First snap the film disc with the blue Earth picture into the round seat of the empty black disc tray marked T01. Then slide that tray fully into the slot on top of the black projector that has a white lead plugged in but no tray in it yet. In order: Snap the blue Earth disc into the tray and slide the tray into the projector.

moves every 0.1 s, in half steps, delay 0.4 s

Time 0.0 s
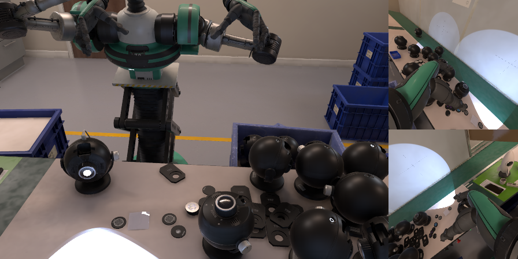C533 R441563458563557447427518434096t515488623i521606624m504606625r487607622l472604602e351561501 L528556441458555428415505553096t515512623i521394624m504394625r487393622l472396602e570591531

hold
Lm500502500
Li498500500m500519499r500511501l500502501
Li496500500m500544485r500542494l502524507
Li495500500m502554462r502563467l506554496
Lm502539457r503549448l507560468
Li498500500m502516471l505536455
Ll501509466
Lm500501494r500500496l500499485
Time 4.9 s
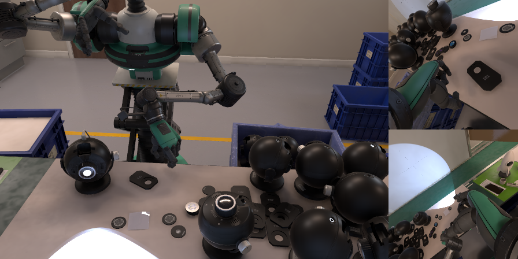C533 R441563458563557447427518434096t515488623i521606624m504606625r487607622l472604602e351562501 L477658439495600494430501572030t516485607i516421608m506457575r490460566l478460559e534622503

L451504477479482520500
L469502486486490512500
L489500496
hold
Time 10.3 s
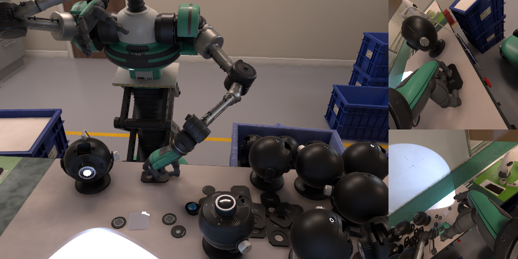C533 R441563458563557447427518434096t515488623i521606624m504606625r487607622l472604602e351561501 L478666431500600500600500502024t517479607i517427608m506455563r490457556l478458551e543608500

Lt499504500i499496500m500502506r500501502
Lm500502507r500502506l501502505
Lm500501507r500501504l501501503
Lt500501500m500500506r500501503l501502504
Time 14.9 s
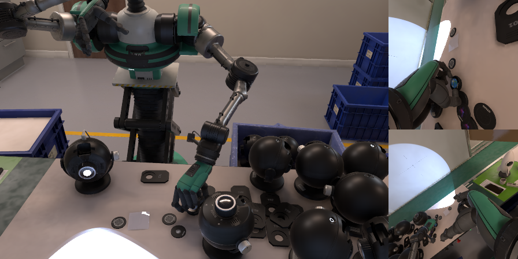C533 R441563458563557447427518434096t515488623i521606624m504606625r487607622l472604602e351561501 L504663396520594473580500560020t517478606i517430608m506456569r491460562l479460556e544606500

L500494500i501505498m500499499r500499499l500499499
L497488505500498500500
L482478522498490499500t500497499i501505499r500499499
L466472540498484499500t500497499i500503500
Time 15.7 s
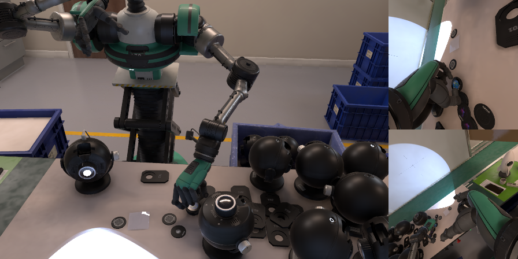C533 R441563458563557447427518434096t515488623i521606624m504606625r487607622l472604602e351562501 L503661398521594473578500562016t517476606i518435606m506455565r490458558l478459552e546605501

Ll500500501
Lt500499500
L503500499t499502500i499497500
L514498488500504500500t499508501i499491500
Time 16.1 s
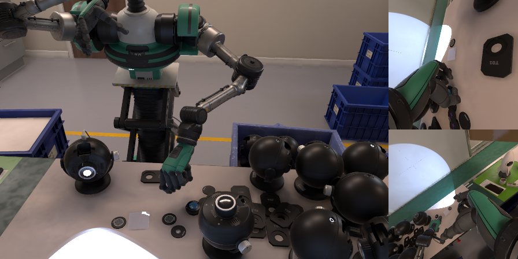C533 R441563458563557447427518434096t515488623i521606624m504606625r487607622l472604602e351562501 L491658411525594476569500572014t517474606i518434608m506456574r490460565l479461558e550605504

L529498475500510500500t497511502i498488500
L537498469500512500500t498509501
L537498469500512500500t499504500
L537496469499512502500i500499500
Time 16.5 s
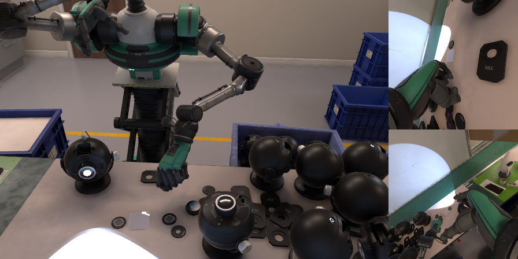C533 R441563458563557447427518434096t515488623i521606624m504606625r487607622l472604602e351562501 L491658412525594476569500572013t517473606i517433608m506457574r490460566l479461560e550605504

L537496469499512502500t501500499
L537498469500512500500
L534498471500512500500
L520498482
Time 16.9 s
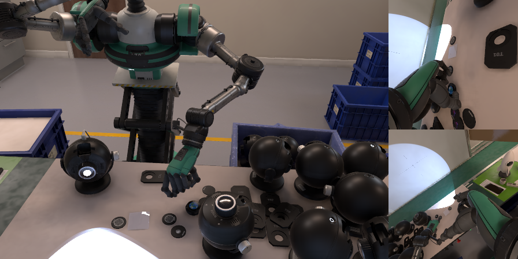C533 R441563458563557447427518434096t515488623i521606624m504606625r487607622l472604602e351561501 L498658406523594474574500567030t515484608i516422608m506457574r490460566l479461560e550604504

L509498493
L500498500500500500500
hold
L500502500
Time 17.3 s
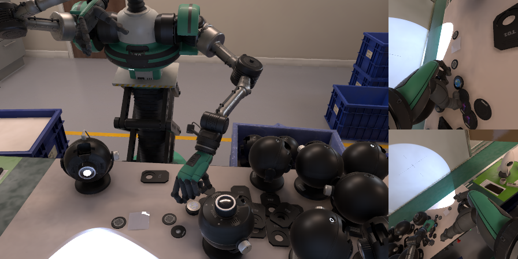C533 R441563458563557447427518434096t515488623i521606624m504606625r487607622l472604602e351561501 L505658399521594473580500561030t516484607i516421608m506457574r490460566l479461560e548603502

L496516495
L493530491
L492532493
L497524498
L499512502
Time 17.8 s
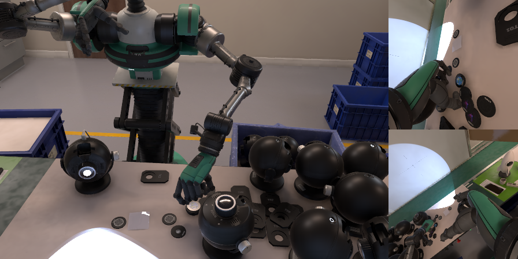C533 R441563458563557447427518434096t515488623i521606624m504606625r487607622l472604602e351561501 L507657398520594472580500560030t516484607i516421608m506457574r490460566l479461560e548603502

hold
hold
hold
Lt500498500i500503500
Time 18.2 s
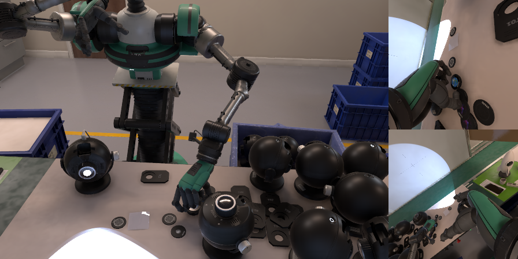C533 R441563458563557447427518434096t515488623i521606624m504606625r487607622l472604602e351562501 L505663397520594473580500560030t516484607i516421608m506457574r490460566l479461560e545606500

Lt501492500i501508500
Lt501491500i501506500
Lt500497499i500502499m500500499r500500499l500500499
Lt500498499i500502499m500500497r500500497l501500497
hold
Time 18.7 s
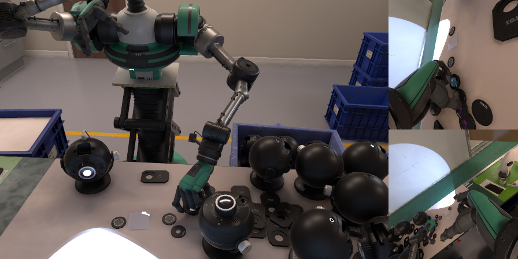C533 R441563458563557447427518434096t515488623i521606624m504606625r487607622l472604602e351561501 L505664397521594472580500560028t516483607i516423608m506457574r490460566l479461560e545606501

Lm500500497r500500497l501499497
Lt500497499i500503499m500500497r500500497
Lm500500497r500500497l500500498
Li500504499m500500497r500500497l500500498
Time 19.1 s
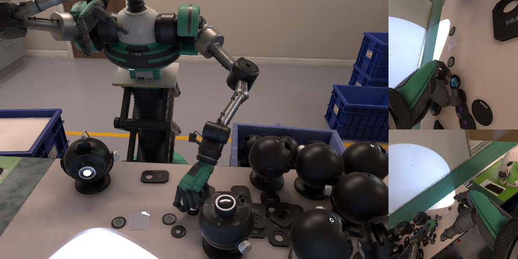C533 R441563458563557447427518434096t515488623i521606624m504606625r487607622l472604602e351561501 L506664397521594472580500560020t517477606i517428607m506457572r490460564l479461558e545606501

Lm500500497l500500498
L500498500m500500497r500499498l500499498
L500494500t501496499m500499498
L496486502
L481478519500492500500m500499499r500499499l500499499
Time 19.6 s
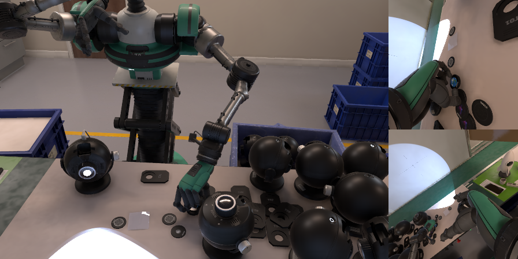C533 R441563458563557447427518434096t515488623i521606624m504606625r487607622l472604602e351562501 L506664397521594472580500560020t516477606i517428607m506457568r490460560l479460554e545606501

L465472539500486500500
L451478554500482500500e525488517
L444486562501480498500
L438496568501480498500
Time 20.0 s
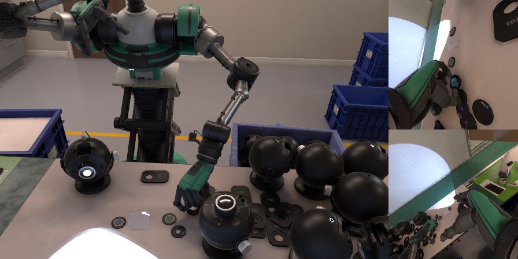C533 R441563458563557447427518434096t515488623i521606624m504606625r487607622l472604602e351562501 L505663397521594473580500560020t517477606i517428607m506456565r490459558l479459553e545606501

L434504570500480500500
L432506571500480500500
L432506571500478500500
L433504572500478500500
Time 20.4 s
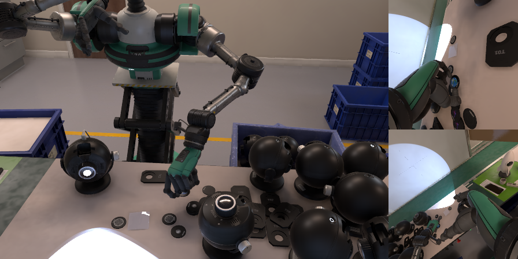C533 R441563458563557447427518434096t515488623i521606624m504606625r487607622l472604602e351561501 L494658409524594475571500570020t517477606i517428607m506455565r490459558l478459552e551604505

L438504568500482500500
L460502544503488499500
L484500516
hold
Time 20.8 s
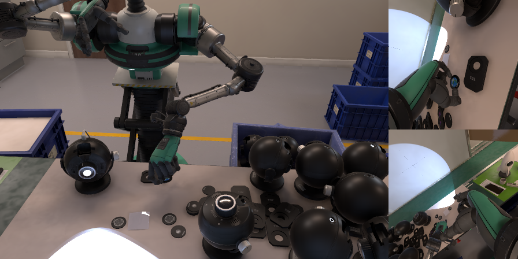C533 R441563458563557447427518434096t515488623i521606624m504606625r487607622l472604602e351561501 L482659422527594478562501578020t517477606i517428607m506455565r490459558l478459552e550607505

hold
L495506497496500495500
L488512493493500491500
L482516491493500489500
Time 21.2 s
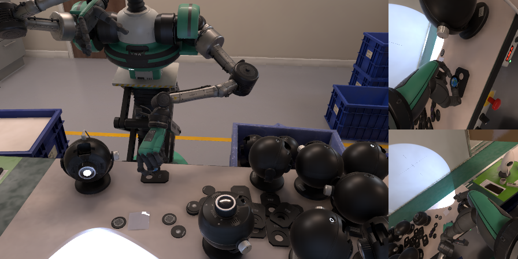C533 R441563458563557447427518434096t515488623i521606624m504606625r487607622l472604602e351561501 L473660432529594481554500584020t517477606i517428607m506455565r490459558l478459552e546611504

L485514491493500489500
L489512496
L494510499
L493506503
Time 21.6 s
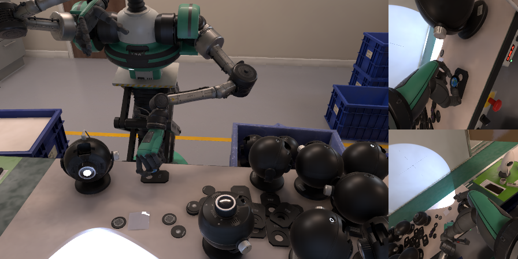C533 R441563458563557447427518434096t515488623i521606624m504606625r487607622l472604602e351561501 L472661431531593479554500584020t517477606i517428607m506455565r490459558l478459552e544612503

L491502507
L493500508
hold
hold
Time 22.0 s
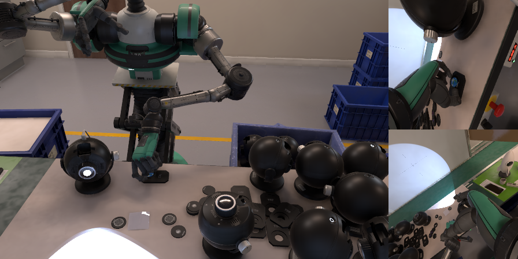C533 R441563458563557447427518434096t515488623i521606624m504606625r487607622l472604602e351561501 L470664430536590477554500584020t517477606i517428607m506455565r490459558l478459552e541614502

hold
Lt499498500i500502500
Lt500499500i500501500
Lt500501500i500499500
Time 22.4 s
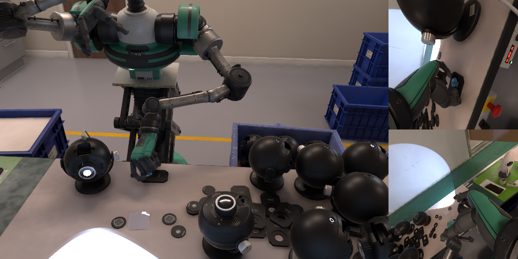C533 R441563458563557447427518434096t515488623i521606624m504606625r487607622l472604602e351561501 L468664431536590476555500584020t517477606i517428607m506455565r490459558l478459552e540614501

Lt500502500i500498500
Lt500503500i500497500
Lt500503500m500501504r500501504l500500502
Lm500501507l500500503
